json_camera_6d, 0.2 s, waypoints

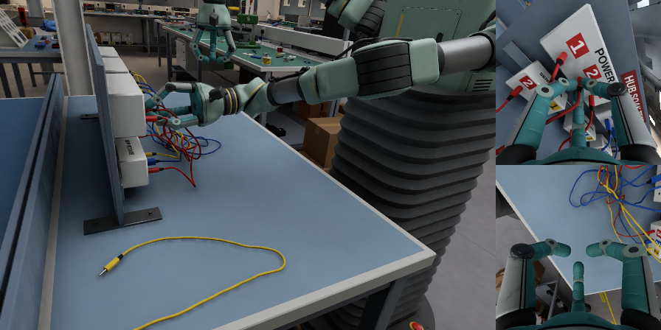R -100 -291 888, -8 89 46, -91 -25 34, 26, tips 0 -21 132, 18 11 133, -18 11 133. L -197 -110 643, -91 19 -37, 1 -88 -48, 4, tips 0 13 146, 7 -6 145, -8 -4 146. Base. Camera 384, 8 -89 -46
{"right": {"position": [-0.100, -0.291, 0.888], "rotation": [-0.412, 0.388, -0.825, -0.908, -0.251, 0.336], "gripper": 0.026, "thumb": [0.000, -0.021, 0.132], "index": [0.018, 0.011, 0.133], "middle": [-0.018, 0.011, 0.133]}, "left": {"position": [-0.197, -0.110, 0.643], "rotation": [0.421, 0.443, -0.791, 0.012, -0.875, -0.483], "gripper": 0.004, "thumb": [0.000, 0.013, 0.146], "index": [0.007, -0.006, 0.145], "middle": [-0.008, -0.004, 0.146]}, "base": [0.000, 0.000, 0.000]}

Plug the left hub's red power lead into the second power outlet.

{"right": {"position": [-0.100, -0.291, 0.888], "rotation": [-0.412, 0.388, -0.825, -0.908, -0.251, 0.335], "gripper": 0.026, "thumb": [0.000, -0.021, 0.132], "index": [0.018, 0.011, 0.132], "middle": [-0.018, 0.011, 0.133]}, "left": {"position": [-0.195, -0.109, 0.643], "rotation": [0.425, 0.442, -0.790, 0.013, -0.875, -0.483], "gripper": 0.000, "thumb": [0.000, -0.001, 0.139], "index": [-0.009, 0.005, 0.135], "middle": [0.009, 0.005, 0.135]}, "base": [0.000, 0.000, 0.000]}
